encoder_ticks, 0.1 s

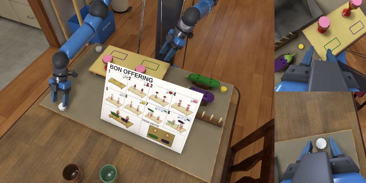R joints 6 32 49 4 -51 -8, 722 -273 784, 50 0 -87, 0 -100 0, 58. L joints -4 -32 142 19 -86 -38, 309 128 904, 36 -35 -86, -70 -71 0, 46. Torso joints 686. Base. Camera 1035 346 1595, -53 -28 -80, -44 90 -3
2119,2416,2603,2096,1464,1956,58,2008,1680,3665,2268,1067,1613,46,686,0,0,2048

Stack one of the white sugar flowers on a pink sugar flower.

2118,2417,2592,2096,1474,1956,58,2008,1680,3665,2268,1067,1614,46,686,0,0,2048
